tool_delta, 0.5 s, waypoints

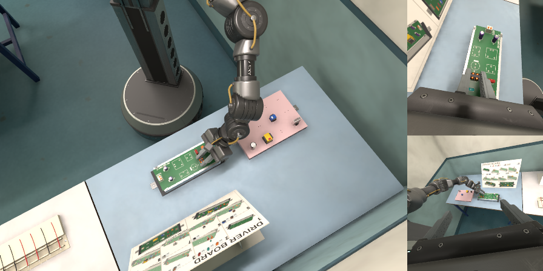R -443 425 587, 68 56 -47, -61 9 -79, 110. L -76 968 276, -58 75 -32, -48 0 88, 21. Camera 1037, -7 93 36, 100 7 0

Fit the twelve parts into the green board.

R500500500500500500500 L498500504500500500479
